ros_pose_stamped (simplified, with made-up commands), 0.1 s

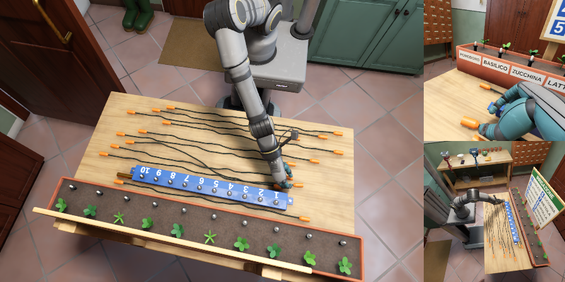R 515 180 46, -3 58 -82, 100 5 0, 11, tips 13 22 104, 13 55 105, 5 37 63. Base. Camera 795 17 892, -40 -12 -91, -20 98 -4
pose: {position: {x: 0.5149, y: 0.1799, z: 0.0457}, orientation: {x: -0.657, y: -0.691, z: -0.208, w: 0.220}}
gripper: {position: 0.0110}
thumb: {thumb_x: 0.0130, thumb_y: 0.0225, thumb_z: 0.1044}
index: {index_x: 0.0129, index_y: 0.0554, index_z: 0.1051}
middle: {middle_x: 0.0053, middle_y: 0.0366, middle_z: 0.0626}
base: {forward: 0.0000, left: 0.0000, turn_left: 0.000}

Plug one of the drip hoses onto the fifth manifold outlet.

pose: {position: {x: 0.5155, y: 0.1873, z: 0.0414}, orientation: {x: -0.657, y: -0.691, z: -0.208, w: 0.220}}
gripper: {position: 0.0122}
thumb: {thumb_x: 0.0131, thumb_y: 0.0215, thumb_z: 0.1046}
index: {index_x: 0.0127, index_y: 0.0563, index_z: 0.1052}
middle: {middle_x: 0.0053, middle_y: 0.0372, middle_z: 0.0626}
base: {forward: 0.0001, left: 0.0000, turn_left: 0.000}
